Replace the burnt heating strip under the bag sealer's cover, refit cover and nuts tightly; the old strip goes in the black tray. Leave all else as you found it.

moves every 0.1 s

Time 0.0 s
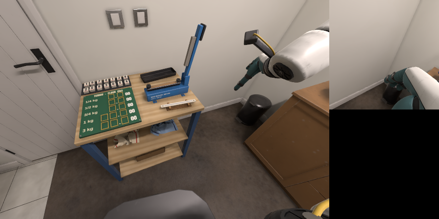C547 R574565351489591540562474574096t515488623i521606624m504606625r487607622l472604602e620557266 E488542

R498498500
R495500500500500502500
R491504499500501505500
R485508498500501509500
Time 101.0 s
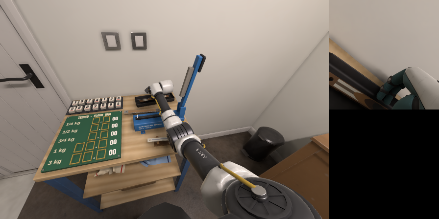C542 R487633431489597520465477591020t515528624i523564625m506564625r490543556l478542551e519601322 E465537

R500488498r500499501l500499501
R500485498i500502500m500502500r500499502l500500503
R500483497r500498506l500499504
R501482492i500501500r500499504l501498506
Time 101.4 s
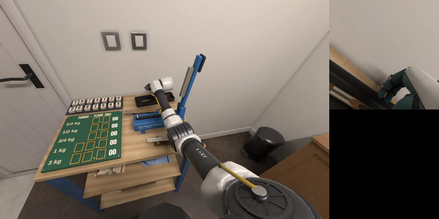C542 R487628431489597520465477591027t515525625i523567625m506568625r490542558l478542553e519600322 E465537

R503483484499501500500r500497504
R506482473498502499500r500498504l500499502
R509480463497503499500l500500502
R512479453496504499500
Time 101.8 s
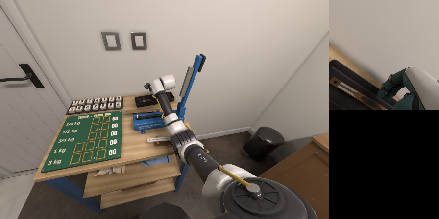C542 R490621419491598518468480592028t515525625i523568625m506568625r490539564l478540558e523607318 E465537

R513481448496504499500r500501501
R514484445496504498500r500501501
R514487443496504498500r500501501
R514491443495504498500r500501501l501499501
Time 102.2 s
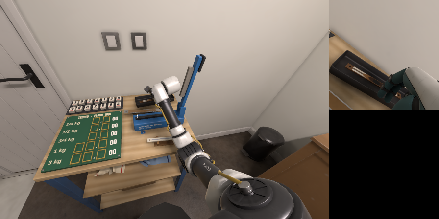C542 R495615398493599514473484595028t515525625i523568625m506568625r490540565l478540559e531617310 E465537

R514494443495503498500
R514498443495503498500r500500501
R514500443495503498500
R515504443495504498500
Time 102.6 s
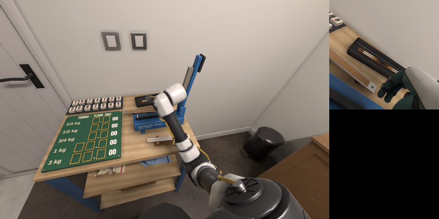C542 R501615376496600509477490597028t515525625i523568625m506568625r490540566l479539560e538624302 E465537

R514507444495504498500
R514512445495503499500
R513516447495503499500
R512518452496503498500
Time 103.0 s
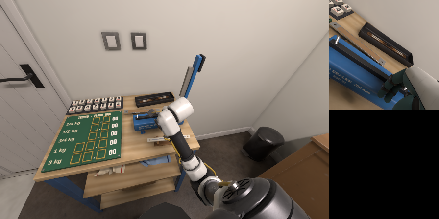C542 R507621355498600504482496598028t515525625i523568625m506568625r490540566l479539560e544631289 E465537

R510518459496503498500
R507515470
R504512479497501499500
R502506489
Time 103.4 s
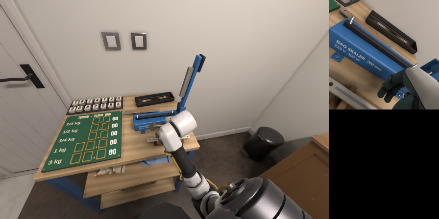C542 R510626345500600500484500599028t515525625i523568625m506568625r490540566l479539560e545636276 E465537

hold
hold
hold
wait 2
R498499499
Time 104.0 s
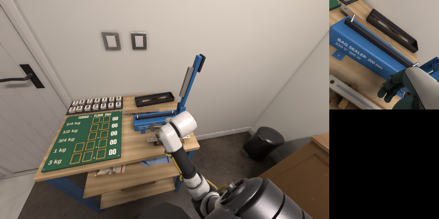C542 R510627344500600500484500599028t515525625i523568625m506568625r490540566l479539560e545636276 E465537

hold
hold
hold
R500505499t500498500i500502500m500502500
